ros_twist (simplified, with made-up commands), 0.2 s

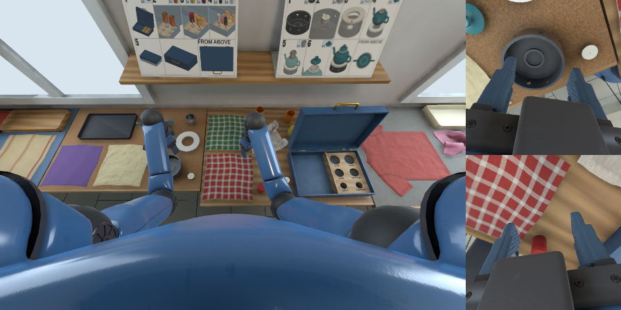R 486 -81 186, 0 0 -100, 65 -76 0, 65. L 506 308 181, 0 0 -100, -65 -76 0, 65. Base. Head 0 63. Camera 93 0 908, 45 0 -89, 0 -100 0

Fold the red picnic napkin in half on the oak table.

right_twist: {linear: {x: 0.027, y: -0.004, z: 0.002}, angular: {x: 0.00, y: 0.01, z: 0.57}}
right_gripper: {position: 0.060}
left_twist: {linear: {x: 0.015, y: -0.115, z: 0.008}, angular: {x: -0.03, y: 0.00, z: -0.62}}
left_gripper: {position: 0.060}
cmd_vel: {linear: {x: 0.000, y: 0.000}, angular: {z: 0.00}}
head: {pan: 0.00, tilt: 0.00}
